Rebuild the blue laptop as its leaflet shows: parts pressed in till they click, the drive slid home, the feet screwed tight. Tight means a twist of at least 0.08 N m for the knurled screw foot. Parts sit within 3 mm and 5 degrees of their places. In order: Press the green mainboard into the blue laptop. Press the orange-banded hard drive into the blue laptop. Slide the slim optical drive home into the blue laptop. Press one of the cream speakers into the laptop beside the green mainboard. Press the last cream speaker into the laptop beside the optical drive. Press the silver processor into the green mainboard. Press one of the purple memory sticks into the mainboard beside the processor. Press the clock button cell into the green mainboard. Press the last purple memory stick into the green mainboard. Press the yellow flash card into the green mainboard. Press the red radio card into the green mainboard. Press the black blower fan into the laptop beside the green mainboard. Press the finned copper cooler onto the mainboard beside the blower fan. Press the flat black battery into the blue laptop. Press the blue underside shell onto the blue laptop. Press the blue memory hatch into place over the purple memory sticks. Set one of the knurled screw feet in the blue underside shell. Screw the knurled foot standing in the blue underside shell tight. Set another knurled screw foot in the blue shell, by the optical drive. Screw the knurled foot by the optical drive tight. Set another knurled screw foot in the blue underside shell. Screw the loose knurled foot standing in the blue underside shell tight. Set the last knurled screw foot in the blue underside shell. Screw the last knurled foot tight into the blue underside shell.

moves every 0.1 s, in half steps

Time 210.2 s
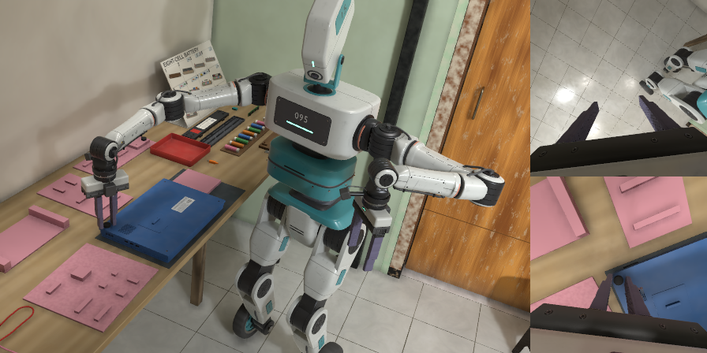C530 R406759601500600500575500566029e443683665 L590728550499600500473499596094e664671563

R501500498500390500500
R498500499500390500500
R498500499500390500500
R500500500500390500500
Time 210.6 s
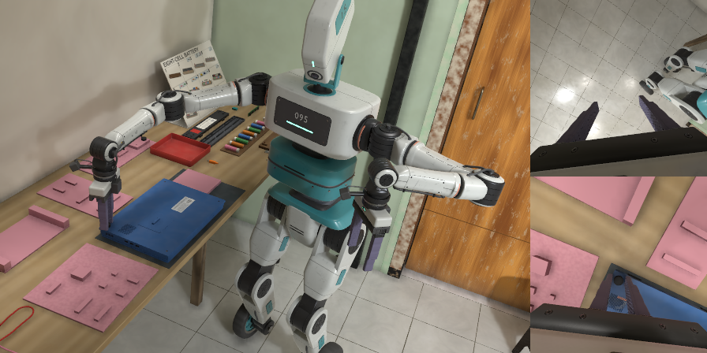C530 R406760601500600501502499600029e443683665 L590728550499600500473499596094e664671563

R500500500500390500500
R500500500500390500500
R500500500498390499500
R500500500498390499500
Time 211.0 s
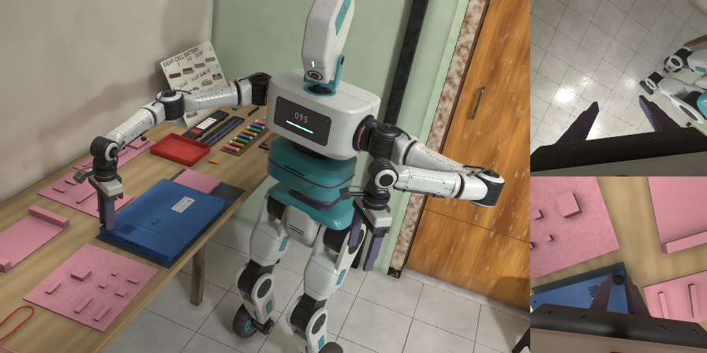C530 R406759601500600500427500568029e443683665 L590728550499600500473499596094e664671563

R500500500500392500500
R500500500502392501500
R500500500500390500500
R500500500500390500500
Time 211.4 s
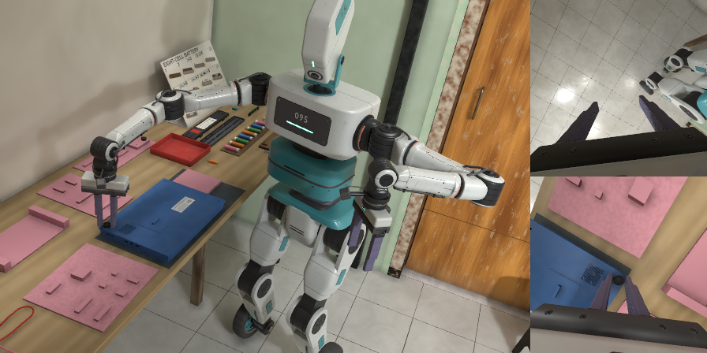C530 R406759600500600500400500492029e443683665 L590728550499600500473499596094e664671563

R499500502500390500500
R500500500500390500500
R500500500500390500500
R500500500500390500500
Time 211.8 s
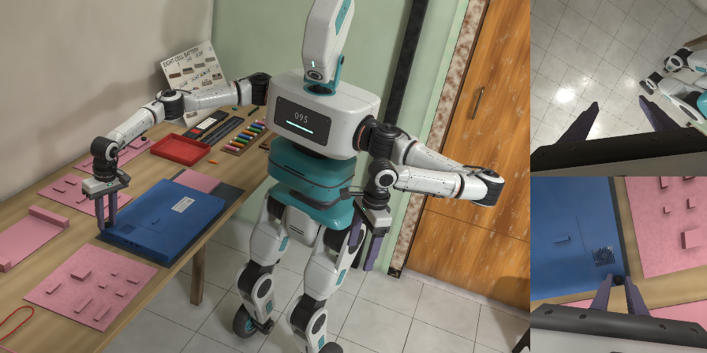C530 R406759601500600500439499421029e443682666 L590728550499600500473499596094e664671563

R500500500500394500500
R500500500500418500500
R500500500500446500500
R500500500502472501500
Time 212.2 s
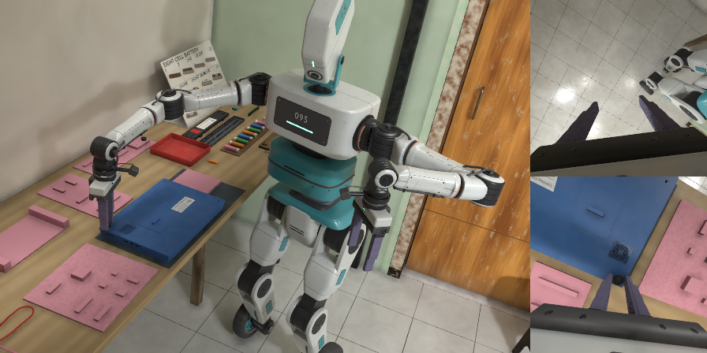C530 R406759601500600499489499401029e443682666 L590728550499600500473499596094e664671563

hold
hold
R500500500500500500481
hold
hold
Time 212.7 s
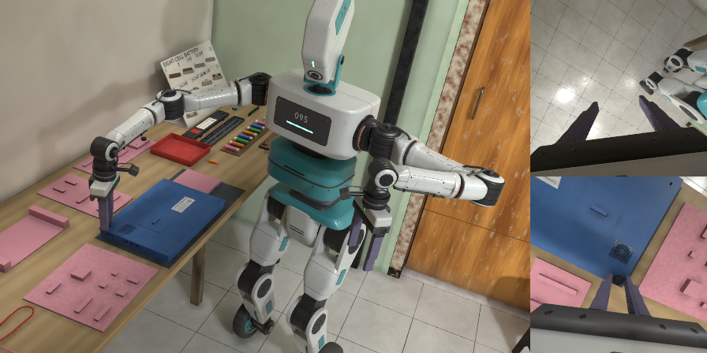C530 R406759601500600500491500400026e443682665 L590728550499600500473499596094e664671563

hold
hold
hold
R500500500500508500500
R500500500498544499500
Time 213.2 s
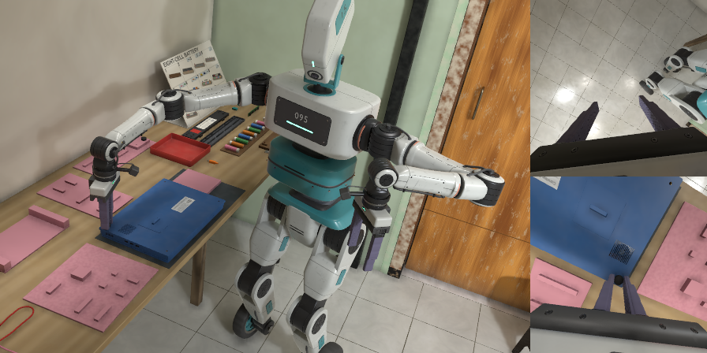C530 R406759601500600500488500401021e443682665 L590728550499600500473499596094e664671563

R500500500498584499500
R500500500500602500500
R500500500500604500500
R500500500500604500500
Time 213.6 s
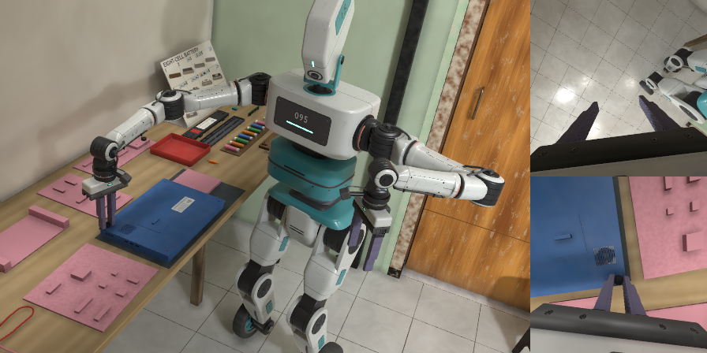C530 R406759601500600500427500432021e443683665 L590728550499600500473499596094e664671563

R500500500500604500500
R500500500500604500500
R500500500500604500500
R500500500500604500500
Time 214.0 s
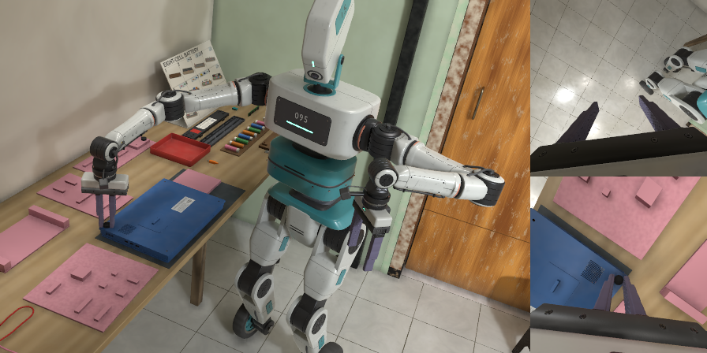C530 R406759601500600500400500504021e443683665 L590728550499600500473499596094e664671563

R500500500500604500500
R500500500500604500500
R498500499499604502500
R498500499499606502500
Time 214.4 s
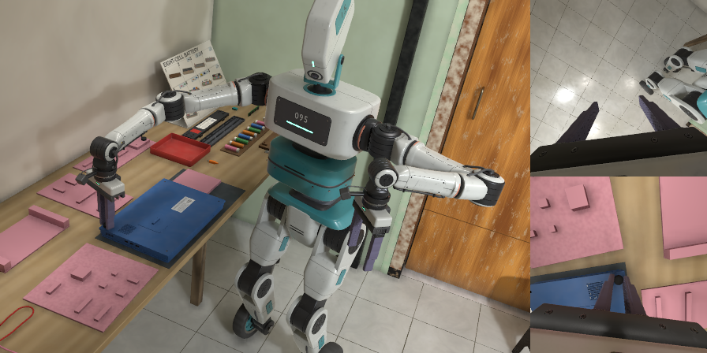C530 R406760601500600500432500574021e443683665 L590728550499600500473499596094e664671563

R498500499500606500500
R498500499500604500500
R498500499499604502500e499496504
R498500499499604502500
